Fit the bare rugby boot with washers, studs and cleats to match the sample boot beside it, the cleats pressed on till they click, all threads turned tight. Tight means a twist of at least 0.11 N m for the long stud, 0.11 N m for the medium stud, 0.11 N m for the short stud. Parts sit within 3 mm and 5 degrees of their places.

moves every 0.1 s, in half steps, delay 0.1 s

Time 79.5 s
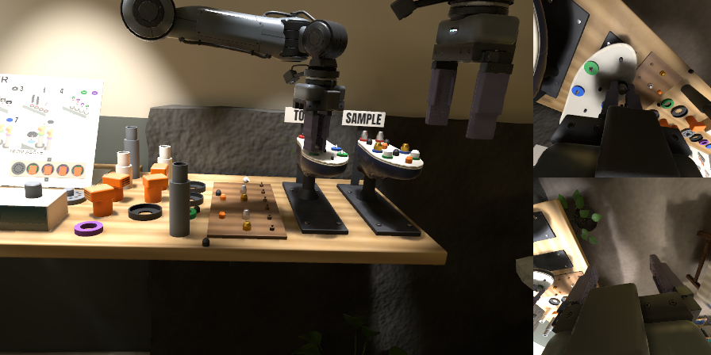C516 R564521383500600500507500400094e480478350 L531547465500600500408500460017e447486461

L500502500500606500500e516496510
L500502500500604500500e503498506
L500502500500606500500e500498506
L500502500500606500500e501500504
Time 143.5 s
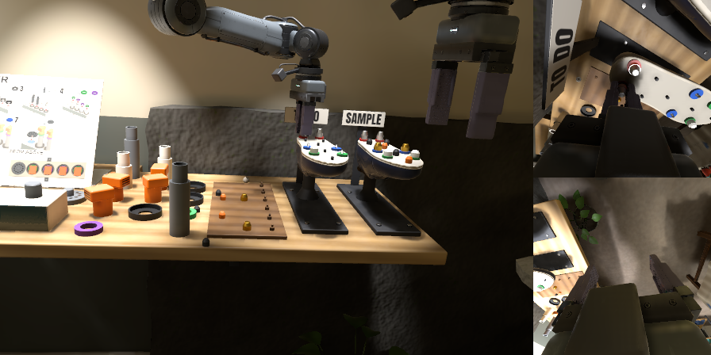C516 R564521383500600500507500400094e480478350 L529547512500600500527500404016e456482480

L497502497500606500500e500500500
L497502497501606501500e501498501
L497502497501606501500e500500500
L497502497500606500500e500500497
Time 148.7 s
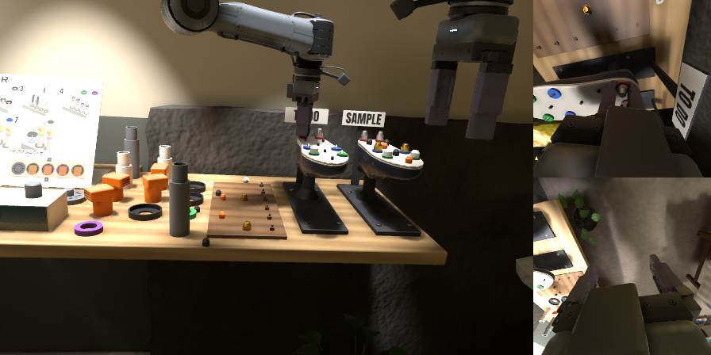C516 R564521383500600500507500400094e480478350 L529548512500600500520500598023e465482466

L500500500500454500500
hold
hold
L500500500500500500485
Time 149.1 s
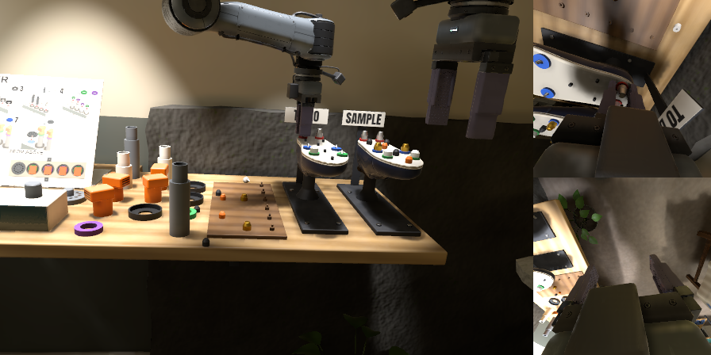C516 R564521383500600500507500400094e480478350 L529548512500600500482500598023e465481465

hold
hold
hold
hold
hold
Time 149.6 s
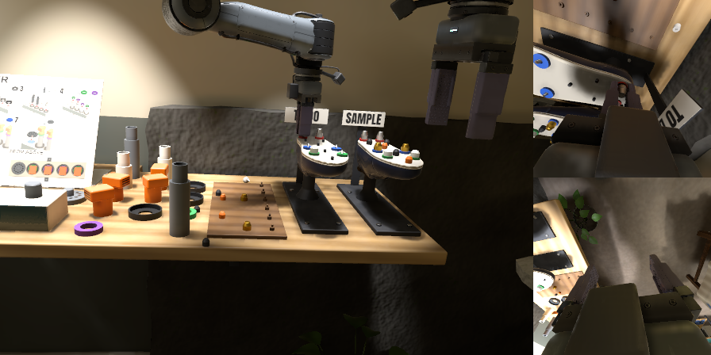C516 R564521383500600500507500400094e480478350 L529548512500600500482500598017e465481466

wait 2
L499500499500534500500
L499500499500570500500
L499500499500590500500
L499500499500602500500
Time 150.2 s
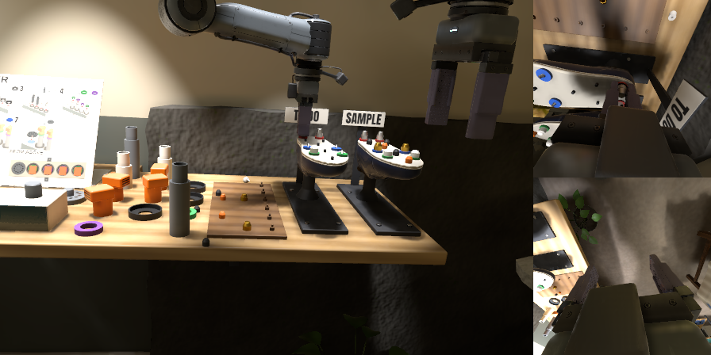C516 R564521383500600500507500400094e480478350 L529548512500600500508500600016e463482466

L500500497500606500500
L500500497500606500500
L500500497500606500500
L500500497500606500500
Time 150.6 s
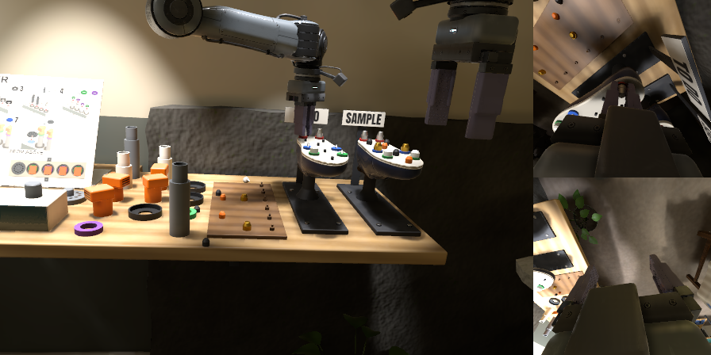C516 R564521383500600500507500400094e480478350 L529548513500600500576500565016e456484467

L499500496500606500500
L499500496500608500500
L499500496500608500500
L497500497500606500500
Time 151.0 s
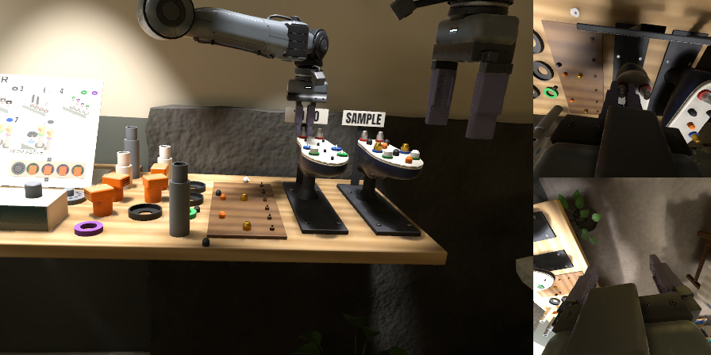C516 R564521383500600500507500400094e480478350 L529548513500600500599500489016e452485467

L497500497500606500500
L497500497500606500500
L497500497500606500500
L497500497501606501500
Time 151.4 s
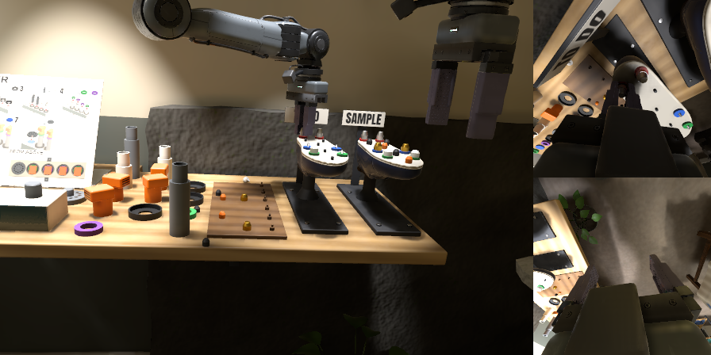C516 R564521383500600500507500400094e480478350 L529548513500600500561500421016e451485468

L497500497501606501500
L496500499499608501500
L496500499500608503500
L496500499501606501500
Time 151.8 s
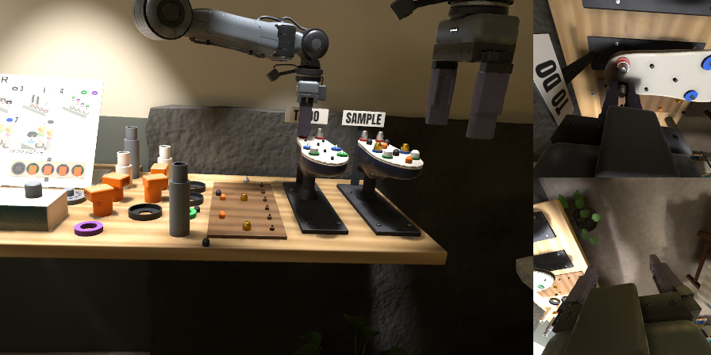C516 R564521383500600500507500400094e480478350 L530548512500600500484500401016e451485469

L496500499500606500500
L496500499500608500500
L497500500501606501500
L497500500501606501500
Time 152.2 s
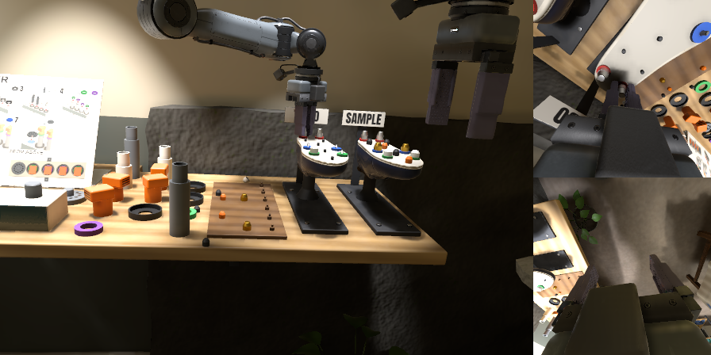C516 R564521383500600500507500400094e480478350 L529548512501600500417500444016e453484473

L497502500500606500500e515488538
L497502500500606500500
L497502500501606501500e507490530
L497502500501606501500e501496513
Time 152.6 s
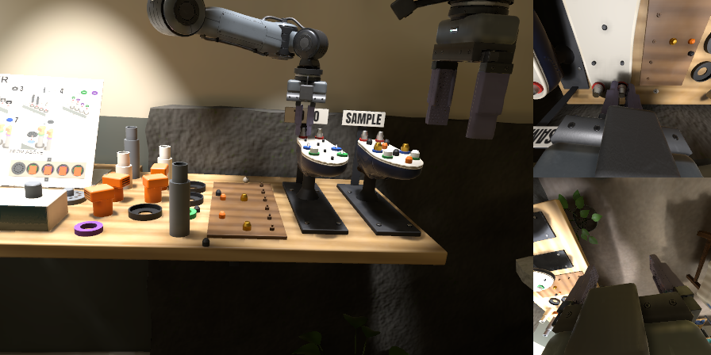C516 R564521383500600500507500400094e480478350 L529548512500600500402500521016e456482481

L497502500500606500500e500498503
L499502499500604500500e499500499
L499502499500594500500e500500497
L499502499500578500510e501500501
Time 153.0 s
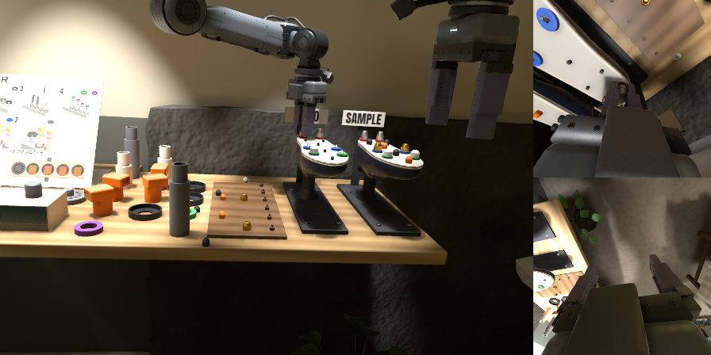C516 R564521383500600500507500400094e480478350 L529548512500600500448500586016e456481482

L499502499500546500507
hold
hold
hold
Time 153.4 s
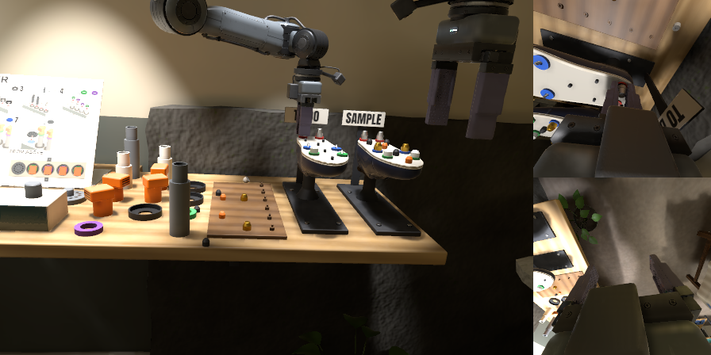C516 R564521383500600500507500400094e480478350 L529548512500600500483500599019e456481483

L501498501
L501498501500494500500
L501500501500466500500
L500500500500434500500
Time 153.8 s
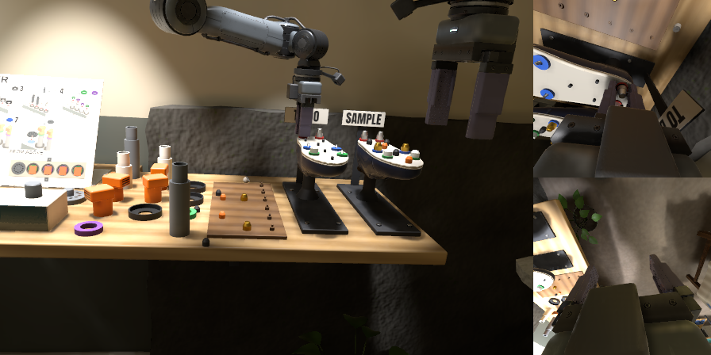C516 R564521383500600500507500400094e480478350 L529548512500600500481500598023e456481482

L499500499500412500500
L500500500500400500500
L500500500500396500500
L500498500500396500500
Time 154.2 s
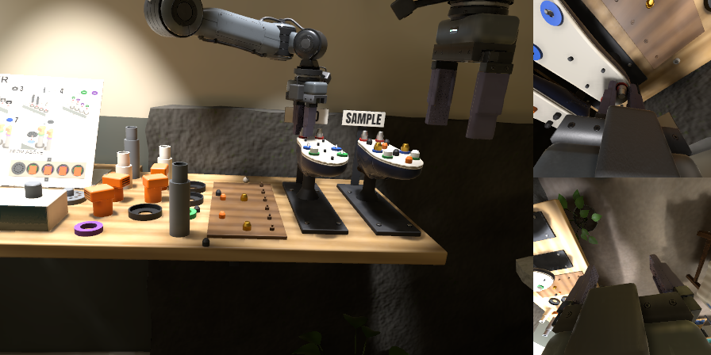C516 R564521383500600500507500400094e480478350 L529548512500600500427500568023e455483476

L500498500501396501500
L500500500501396501500
L500500500500396500500
L500500500501396499500
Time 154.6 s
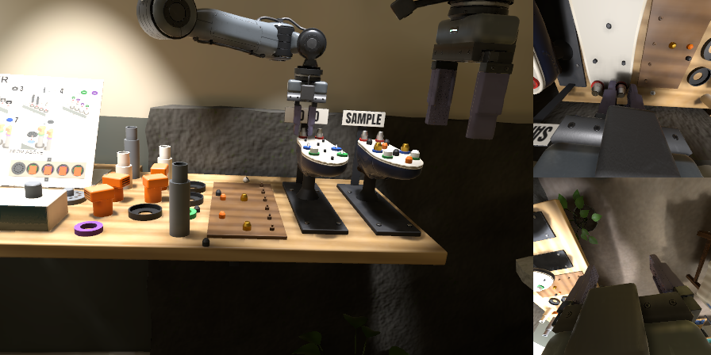C516 R564521383500600500507500400094e480478350 L529548512500600500400500494023e452485471

L501500499501396501500
L500500500501396501500
L501500501500396500500
L499500501500396500500
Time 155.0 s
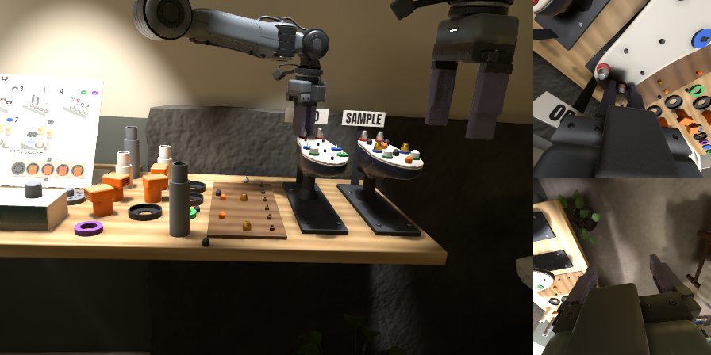C516 R564521383500600500507500400094e480478350 L529548512500600500436500424023e451485469

L500500500500396500500
L500500500500396500500
L500500500501396501500
L500500500501396501500
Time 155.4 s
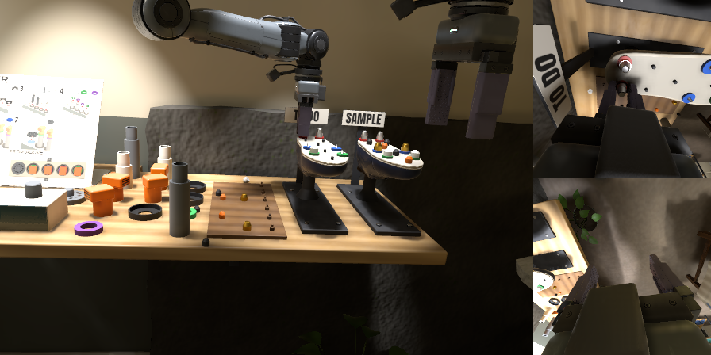C516 R564521383500600500507500400094e480478350 L529548512500600499511499401023e451485467

L500500500500396500500
L500500500500396500500e521496499
L500500500500396500500
L501498499500396500500
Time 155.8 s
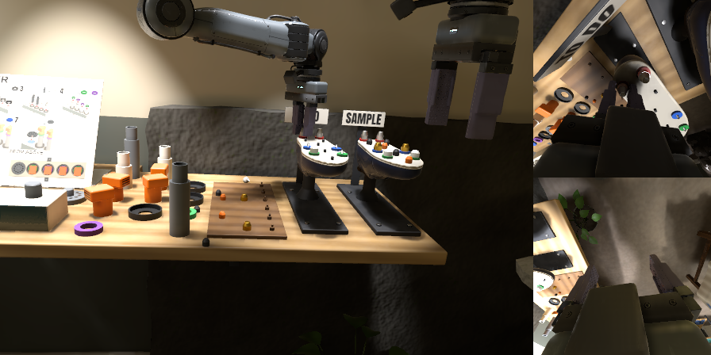C516 R564521383500600500507500400094e480478350 L529548512500600500580500440023e454485467

L500500500501396501500
L500500500501396501500
L500498500500396500500
L500500500500396500500
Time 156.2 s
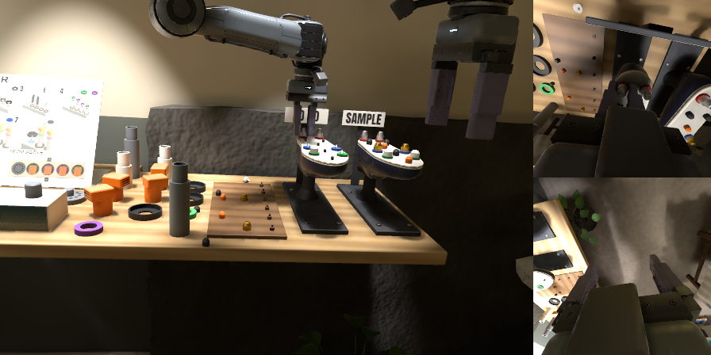C516 R564521383500600500507500400094e480478350 L529548512500600500599500516023e459483467

L500500500500396500500e533490493
L500500500500396500500e514494497
L499500501499396501500e500498503
L499500501499398501500e497500503
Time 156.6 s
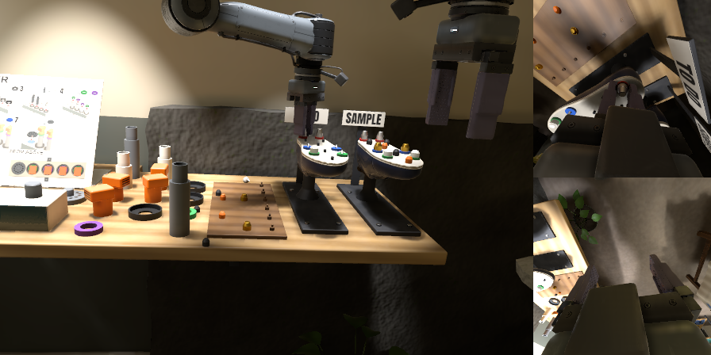C516 R564521383500600500507500400094e480478350 L529547512501600500556500583023e465482465

L500500500500406500500e497502500
L500500500500422500500e500500500
L500500500500454500500
hold
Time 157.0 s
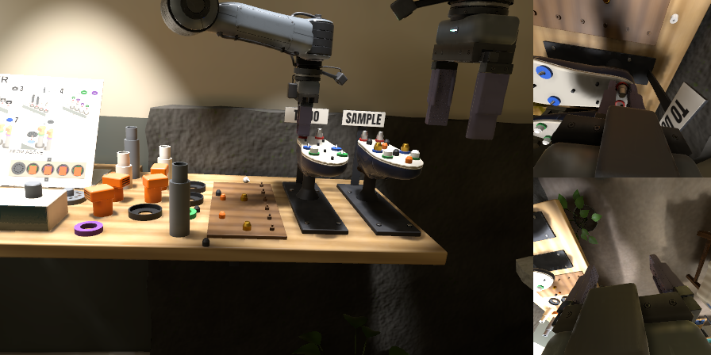C516 R564521383500600500507500400094e480478350 L529548512500600500490501599023e465482466

hold
L499500499500500500485
hold
hold
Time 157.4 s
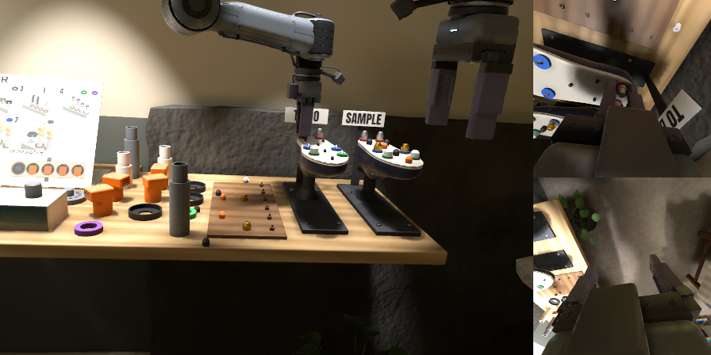C516 R564521383500600500507500400094e480478350 L529547512500600500482500598023e465481466

hold
L501500499
hold
hold
hold
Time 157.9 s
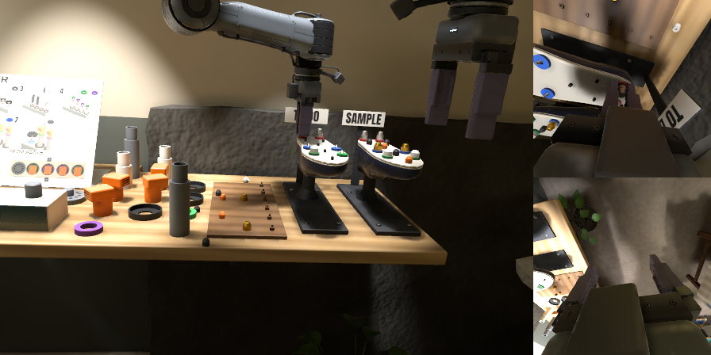C516 R564521383500600500507500400094e480478350 L529547512500600500482500598016e465481466

L501500499500534500500
L501500499500570500500
L501500499500588500500
L501500499500598500500
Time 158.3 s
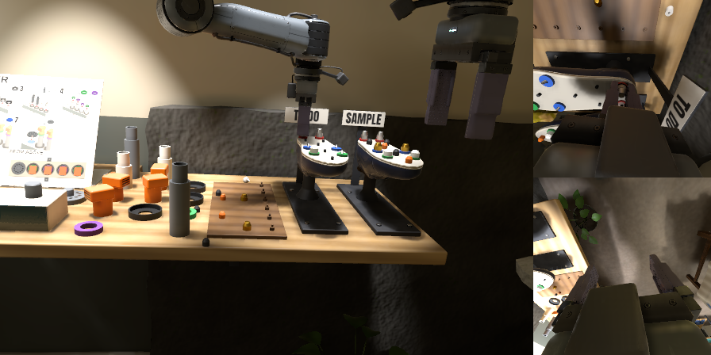C516 R564521383500600500507500400094e480478350 L529547513500600500517500599016e462482466

L500500497500602500500
L500500497500604500500
L500500497500604500500
L501500496500604500500
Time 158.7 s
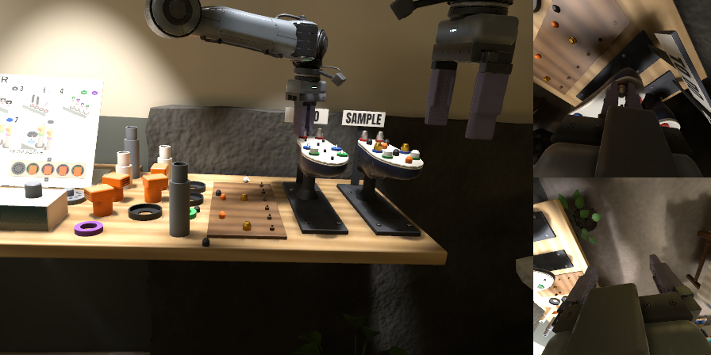C516 R564521383500600500507500400094e480478350 L529547513500600500582500558016e456484467

L500500494500604500500
L499500496500602500500
L499500496500602500500
L497500494499604501500
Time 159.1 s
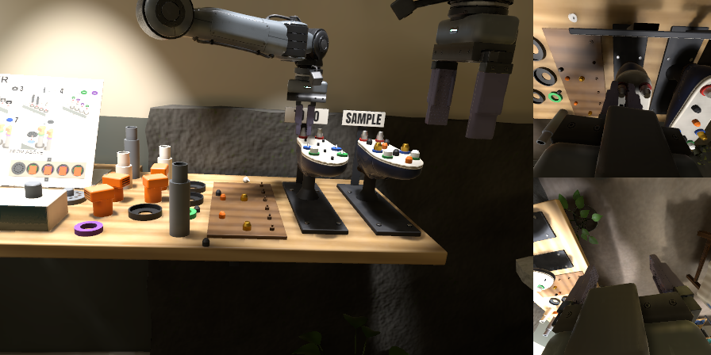C516 R564521383500600500507500400094e480478350 L529548513500600500598500483016e452485468

L497500494499604501500
L496500496499604501500
L496500496499604501500
L496500496499602501500
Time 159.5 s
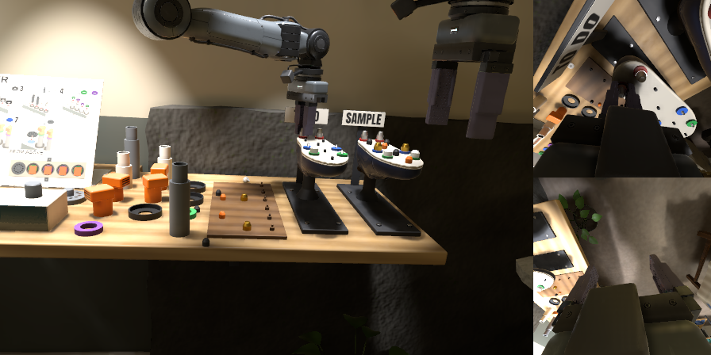C516 R564521383500600500507500400094e480478350 L530548513500600500556500417016e451485468

L496500496499602501500
L494500497500604503500
L494502497501604501500
L496502499500604500500
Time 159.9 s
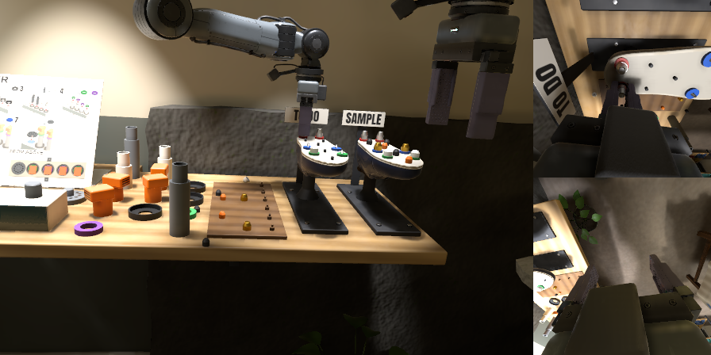C516 R564521383500600500507500400094e480478350 L530548512500600500480500402016e451485469

L494502500500604503500
L494502500500602503500
L494502500500602500500
L496502501500604500500
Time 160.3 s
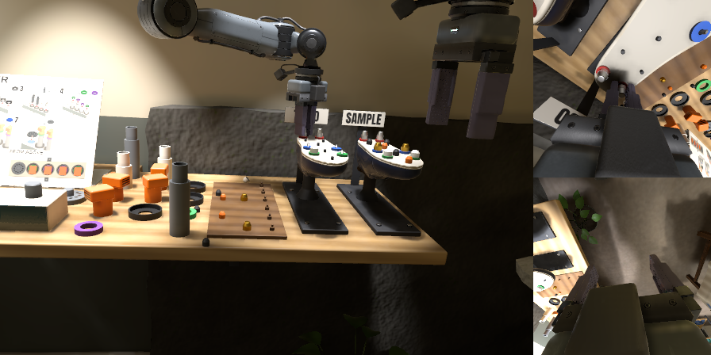C516 R564521383500600500507500400094e480478350 L530548512500600500416500445016e453484472

L496502501501604501500
L499502501501600501500
L499502501501592501500
L499502501500578500500
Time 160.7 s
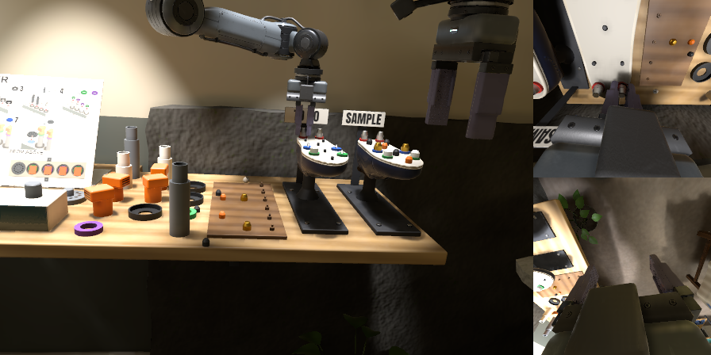C516 R564521383500600500507500400094e480478350 L529548512500600500402500519016e455482478

L499502501500544500500e503496514
L499502501500514500500
hold
hold
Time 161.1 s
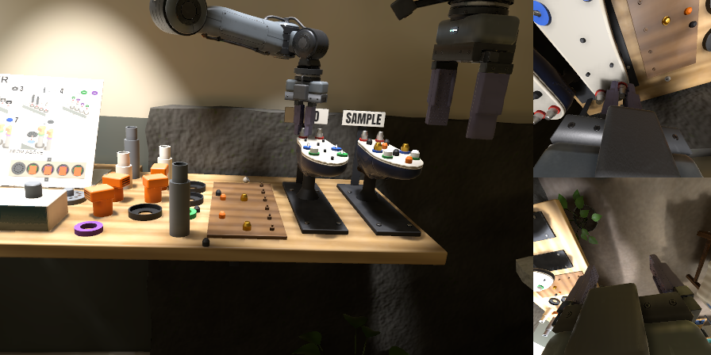C516 R564521383500600500507500400094e480478350 L529548512500600500411500546016e456481482

L499502501500516500500e499500499
L499502501500534500500e499502496
L499502501500540500500e499500499
L500502500500540500500e499500501
